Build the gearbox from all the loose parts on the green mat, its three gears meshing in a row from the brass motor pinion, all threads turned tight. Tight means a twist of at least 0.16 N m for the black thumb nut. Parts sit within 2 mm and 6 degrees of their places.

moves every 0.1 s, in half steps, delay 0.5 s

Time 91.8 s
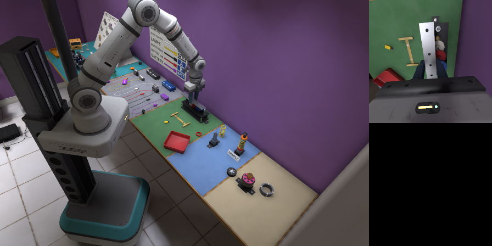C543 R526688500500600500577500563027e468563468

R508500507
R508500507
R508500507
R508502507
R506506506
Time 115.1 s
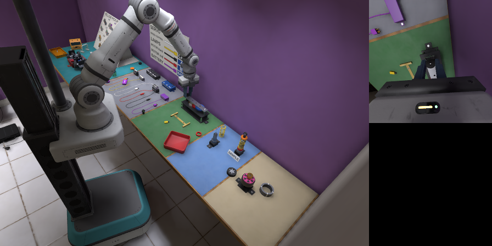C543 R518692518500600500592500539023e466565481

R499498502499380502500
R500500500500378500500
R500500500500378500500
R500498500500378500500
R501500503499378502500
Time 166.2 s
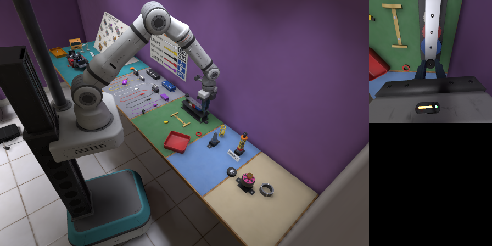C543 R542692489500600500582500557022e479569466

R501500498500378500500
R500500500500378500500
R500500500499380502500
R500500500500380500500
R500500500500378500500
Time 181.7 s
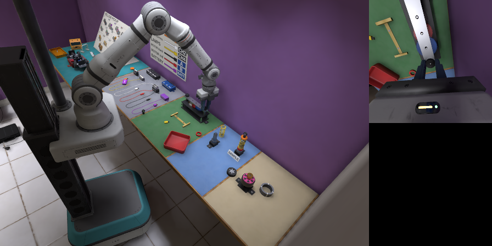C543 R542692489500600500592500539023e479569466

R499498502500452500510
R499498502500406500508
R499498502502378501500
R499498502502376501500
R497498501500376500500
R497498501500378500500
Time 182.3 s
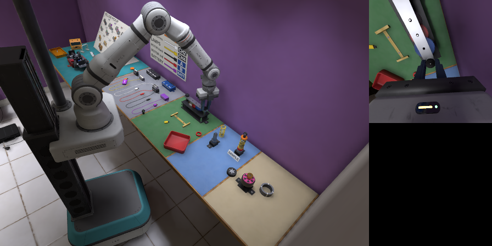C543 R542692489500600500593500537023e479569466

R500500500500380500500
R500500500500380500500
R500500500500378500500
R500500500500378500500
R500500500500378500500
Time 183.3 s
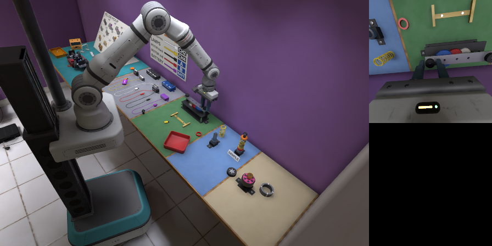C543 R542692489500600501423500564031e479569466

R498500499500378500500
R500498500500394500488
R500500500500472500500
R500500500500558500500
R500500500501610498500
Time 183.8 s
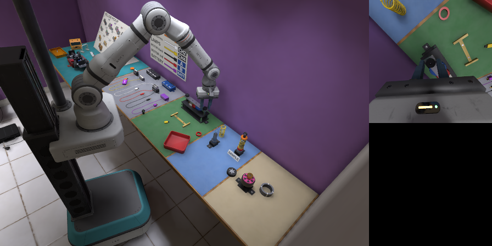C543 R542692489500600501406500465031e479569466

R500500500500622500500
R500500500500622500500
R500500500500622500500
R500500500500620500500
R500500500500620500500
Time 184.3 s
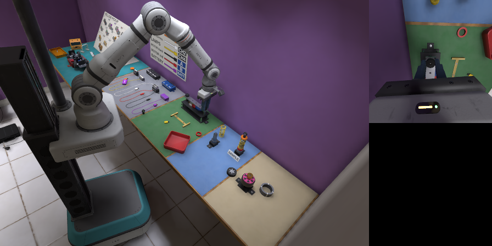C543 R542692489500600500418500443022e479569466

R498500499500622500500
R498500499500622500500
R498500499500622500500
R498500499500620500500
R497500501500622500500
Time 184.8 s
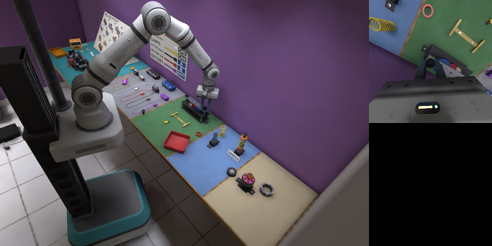C543 R542692489500600501410500543022e479569466

R497500501500622500500
R497500501500622500500
R497500501500620500500
R497500501500620500500
R497500501500606500509
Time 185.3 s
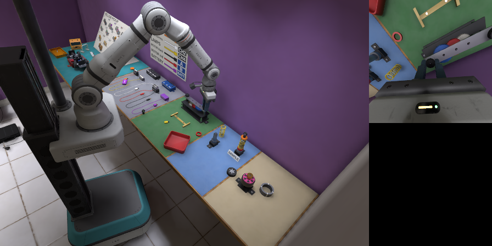C543 R542692489500600500492500600022e479569466

R499498502502528501500
R499498502502442501500
R499498502500390500500
R500500500500380500500
R500500500500378500500
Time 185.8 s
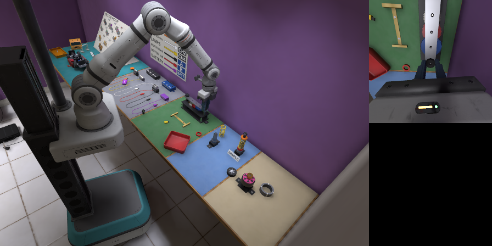C543 R542692489500600500586500550022e479569466

R500500500500378500500
R498500499500378500500
R498500499500380500500
R500500500500380500500
R500498500500378500500
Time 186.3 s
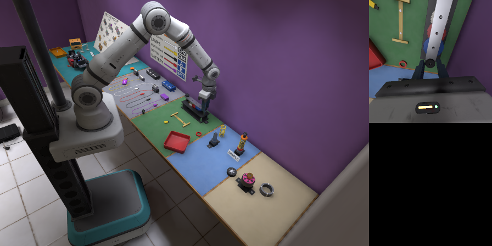C543 R542692489500600501527500596031e479569466

R500500500500378500500
R500500500500378500500
R500500500500380500500
R500498500500380500500
R500498500500380500500
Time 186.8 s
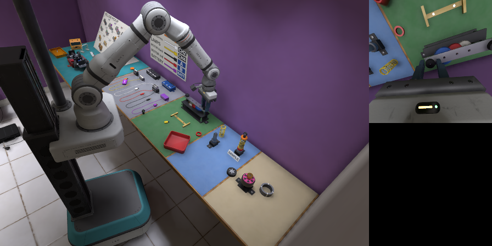C543 R542692489500600501438499579031e479569466

R500500500500378500500
R500500500500378500500
R498500499500386500500
R498498499500426500500
R500500500500468500500
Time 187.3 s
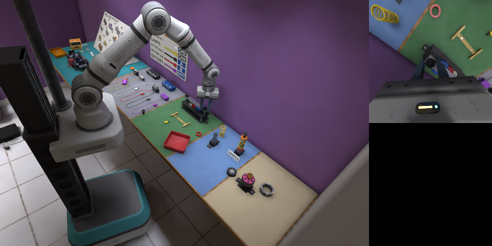C543 R542692489500600501401500486031e479569466

hold
R500500500
hold
hold
R500500500500548500484
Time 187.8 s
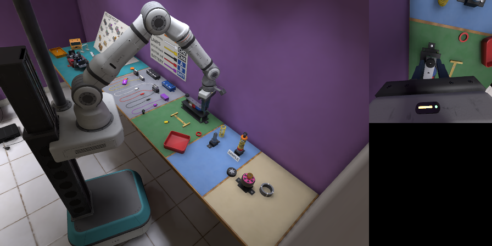C543 R542692489500600500445500416031e479569466

R500500500500594500500
R500500500500620500500
R500500500501620498500
R500500500501620498500
R500498500500620500500
R500498500500622500500
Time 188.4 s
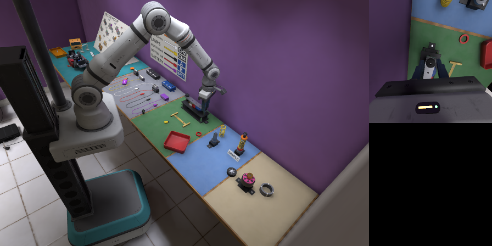C543 R542692489499600500431500428024e479569466

R500498500500622500500
R498498499500622500500
R498498499500622500500
R498498499500622500500
R498498499500620500500
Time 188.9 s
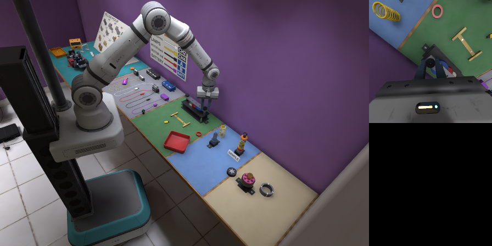C543 R542692489500600500403500523023e479569466

R497498501500620500500
R497498501500622500500
R497498501500622500500
R497498501500620500500
R497498501500620500500
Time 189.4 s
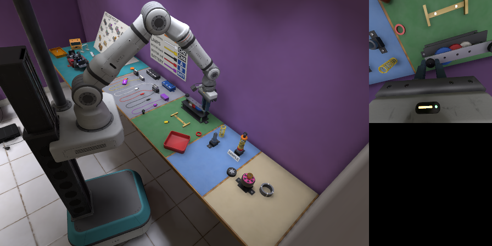C543 R542692489500600500472500596023e479569466

R497498501500606500510
R497498501500530500508
R499498502500442500500
R500500500500390500500
R500500500500380500500
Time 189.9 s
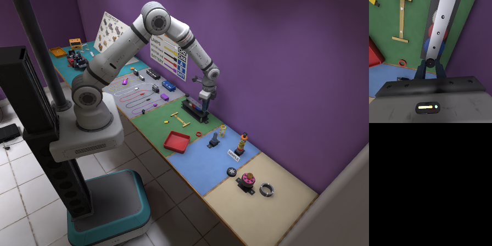C543 R542692489500600500569500573023e479569466

R500500500500380500500
R500498500500378500500
R500500500500378500500
R500500500500378500500
R498500499500380500500
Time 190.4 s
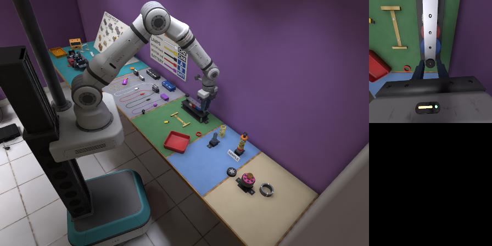C543 R542692489500600500556500583031e479569466

R500500500500380500500
R500500500500378500500
R500500500500378500500
R500498500500378500500
R500498500500380500500
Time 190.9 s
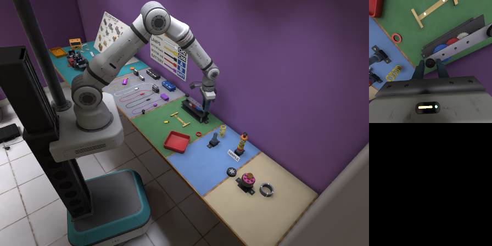C543 R542692489500600501456499590031e479569466

R500500500500380500500
R498500499500378500500
R498500499501378498500
R498498499501394498484
R500500500500472500500
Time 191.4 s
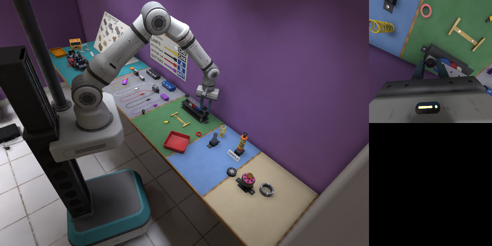C543 R542692489500600501400499506031e479569466

R500500500500558500500
R500500500500610500500
R500500500500622500500
R500500500500622500500
R500500500500622500504
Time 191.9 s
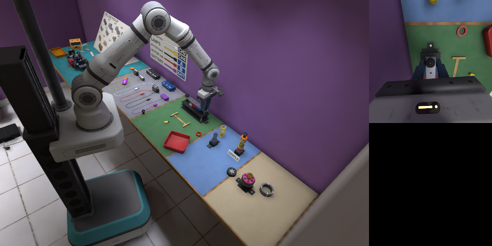C543 R542692489500600501438501422025e479569466

R498500499500622500500
R498500499500620500500
R498500499500620500500
R498500499500622500500
R498500499500622500500
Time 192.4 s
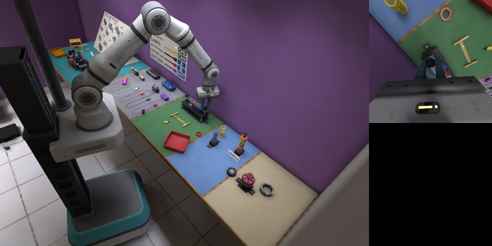C543 R542692489500600501400500503022e479569466

R498500499502616501500
R500500500500496500500
hold
hold
hold
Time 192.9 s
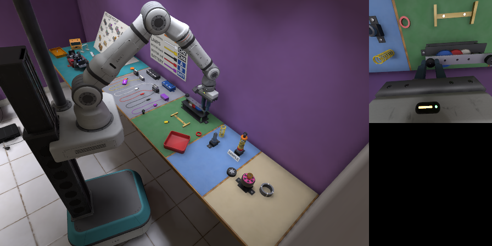C543 R542692489500600500452500588021e479569466

hold
R500500500500520500500
R500500500500540500500
R500500500500552500500
R500500500500554500500
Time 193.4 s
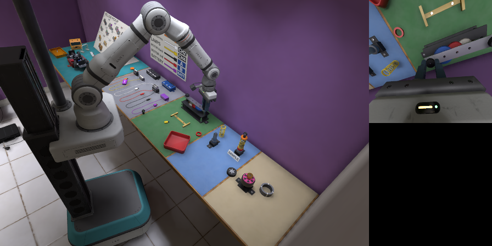C543 R542692489500600500460500592021e479569466

R500500500500550500500
R500500500500546500500
R500498500500538500500
R497498501501530498500
R497498501501524498500
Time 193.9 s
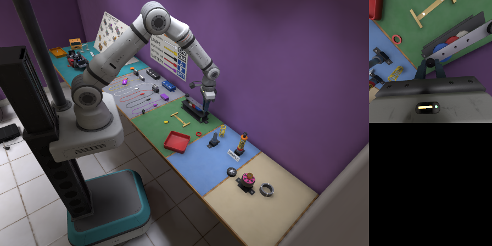C543 R543692489500600500493500600022e479569466

R497498501500518500500
hold
R500498500502504501500
hold
hold
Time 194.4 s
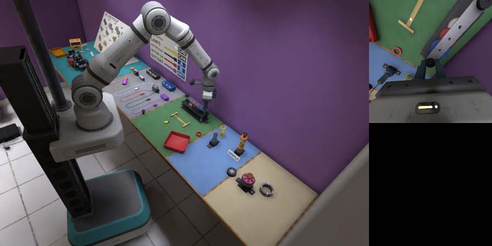C543 R542692489501600500518500598023e479569466

R500500500500514500490
R500500500500528500500
R500500500500534500500
R500500500500530500500
R500500500500522500500
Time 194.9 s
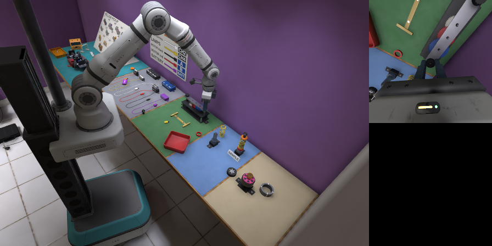C543 R542692489500600500522500598023e479569466

R499500502500516500500
R499500502500510500500
hold
hold
R499500502500512500500
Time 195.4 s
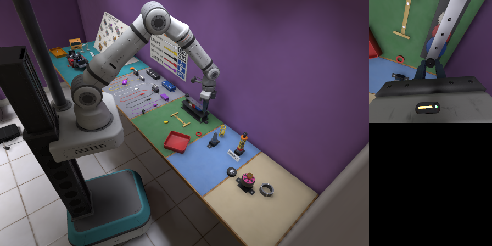C543 R542692489500600500543500590022e479569466

R499500502500526500500
R499500502501530498500
R500500500501528498500
R500498500502524501500
R500498500502520501500
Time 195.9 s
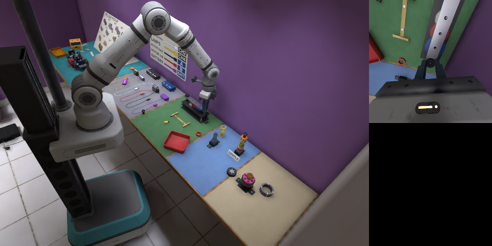C543 R542692489500600500550500587022e479569466

hold
hold
hold
R500498500500504500512
hold
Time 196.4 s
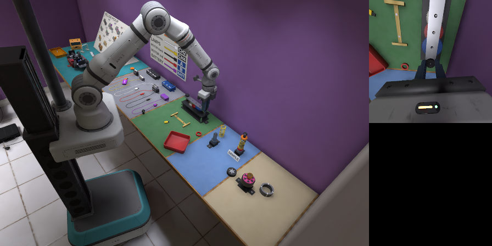C543 R542692489500600500566500575021e479569466

hold
R500500500
R500492500
R500476500
R498456499
R496440499
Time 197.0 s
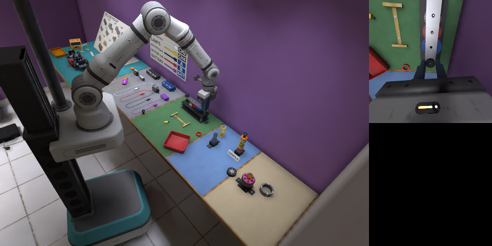C543 R542692489500600500568499573033e479569466

R488428492500500500527
R473422478
R452434461
R435456449
R427478442
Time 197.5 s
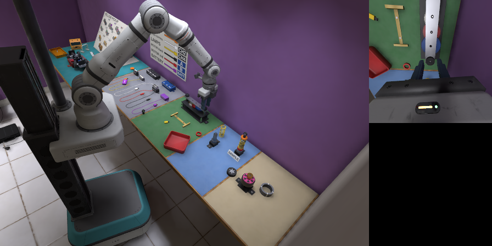C543 R542686489500600500568499573033e475565464

R425488441
R430494445
R438494452
R451496463
R465496473
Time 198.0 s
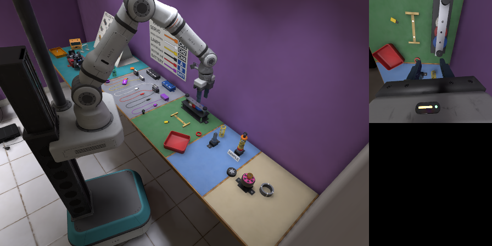C543 R532671481501600501568499573056e461553457

R478498484
hold
hold
hold
hold
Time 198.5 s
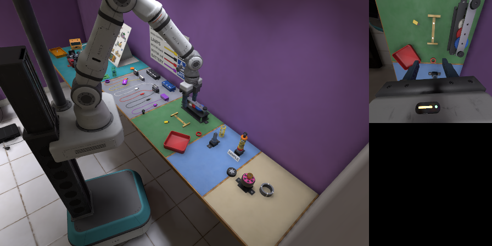C543 R517669469501600501568499573060e451546451

hold
hold
hold
hold
hold
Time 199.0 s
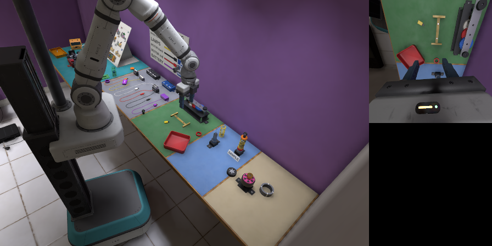C543 R515669468500600500568499573060e450546451

hold
hold
hold
hold
hold
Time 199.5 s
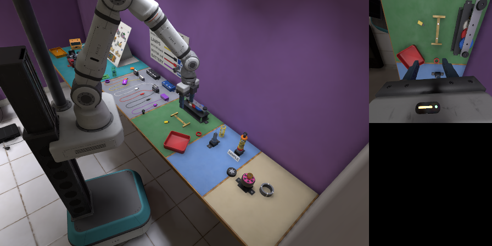C543 R515669468500600500568499573060e450546451

hold
hold
hold
hold
hold
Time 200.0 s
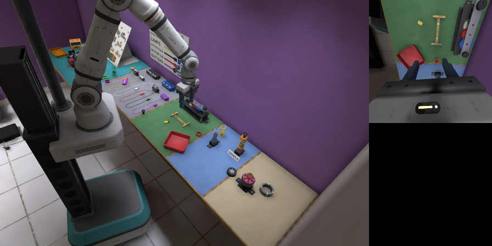C543 R515669468500600500568499573060e450546451

done
